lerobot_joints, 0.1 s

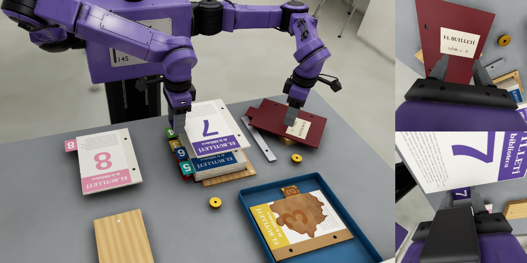R joints 132 9 62 98 -25 -83 5, 425 27 108, 0 -1 -100, 100 0 0, 43. L joints 97 80 91 110 -45 -120 -65, 451 388 75, 0 0 -100, 70 -71 0, 58. Torso joints 615. Base. Camera 1090 -183 726, -68 28 -68, 33 94 6
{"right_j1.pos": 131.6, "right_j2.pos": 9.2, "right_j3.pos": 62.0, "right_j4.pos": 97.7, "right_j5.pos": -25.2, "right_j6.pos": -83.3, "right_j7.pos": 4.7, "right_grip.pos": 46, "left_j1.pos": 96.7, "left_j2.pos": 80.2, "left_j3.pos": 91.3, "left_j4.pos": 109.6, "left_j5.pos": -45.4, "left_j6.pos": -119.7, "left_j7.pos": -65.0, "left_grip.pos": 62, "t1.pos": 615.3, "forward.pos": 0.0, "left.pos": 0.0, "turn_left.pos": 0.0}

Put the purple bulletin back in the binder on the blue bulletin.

{"right_j1.pos": 130.9, "right_j2.pos": 9.5, "right_j3.pos": 61.5, "right_j4.pos": 98.8, "right_j5.pos": -27.1, "right_j6.pos": -81.1, "right_j7.pos": 4.4, "right_grip.pos": 35, "left_j1.pos": 96.7, "left_j2.pos": 80.2, "left_j3.pos": 91.3, "left_j4.pos": 109.6, "left_j5.pos": -45.4, "left_j6.pos": -119.7, "left_j7.pos": -65.0, "left_grip.pos": 62, "t1.pos": 615.4, "forward.pos": 0.0, "left.pos": 0.0, "turn_left.pos": 0.0}
